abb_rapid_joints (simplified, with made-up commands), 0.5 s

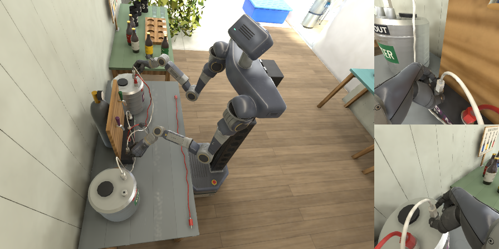R joints 16 23 14 98 8 -64 40, 586 -390 1024, 62 32 -72, 53 -84 8, 16, tips 15 25 124, 15 68 126, 6 44 71, -10 41 63, -22 39 57. L joints 11 21 -45 70 -39 -59 125, 616 131 844, 62 -23 -75, -44 -90 -8, 16, tips 15 -25 124, 15 -68 125, 7 -44 72, -10 -41 63, -21 -39 57. Torso joints 649. Base. Camera 458 699 1913, -17 -57 -80, -98 12 13
T_ROB_R: MoveAbsJ [16.2,23.0,13.5,98.3,7.6,-63.5,40.5], v10, fine, tool0;
T_ROB_R: g_MoveTo 15.9;
T_ROB_R: Set_thumb [15.0,25.2,124.3];
T_ROB_R: Set_index [15.1,68.0,125.5];
T_ROB_R: Set_middle [6.3,44.2,71.2];
T_ROB_R: Set_ring [-10.2,40.6,62.7];
T_ROB_R: Set_little [-21.5,38.8,57.3];
T_ROB_L: MoveAbsJ [11.1,21.2,-45.1,70.3,-38.7,-59.2,125.3], v10, fine, tool0;
T_ROB_L: g_MoveTo 16.0;
T_ROB_L: Set_thumb [15.4,-25.0,124.2];
T_ROB_L: Set_index [15.1,-68.2,125.2];
T_ROB_L: Set_middle [6.7,-43.6,71.8];
T_ROB_L: Set_ring [-9.8,-40.8,63.3];
T_ROB_L: Set_little [-21.4,-39.3,56.8];
Set_torso [648.5];
Set_base [0.0,0.0,0.0];

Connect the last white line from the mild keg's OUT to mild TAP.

T_ROB_R: MoveAbsJ [15.0,29.8,13.2,100.0,1.4,-74.3,46.6], v80, fine, tool0;
T_ROB_R: g_MoveTo 15.3;
T_ROB_R: Set_thumb [15.2,25.7,124.3];
T_ROB_R: Set_index [15.1,67.5,125.5];
T_ROB_R: Set_middle [6.3,44.0,74.5];
T_ROB_R: Set_ring [-10.2,40.6,65.3];
T_ROB_R: Set_little [-21.4,38.7,60.0];
T_ROB_L: MoveAbsJ [10.5,23.9,-44.4,76.7,-32.8,-68.3,122.6], v100, fine, tool0;
T_ROB_L: g_MoveTo 15.0;
T_ROB_L: Set_thumb [15.3,-25.3,124.2];
T_ROB_L: Set_index [15.0,-67.8,125.1];
T_ROB_L: Set_middle [5.7,-43.5,74.4];
T_ROB_L: Set_ring [-9.9,-40.1,65.7];
T_ROB_L: Set_little [-21.2,-39.2,59.2];
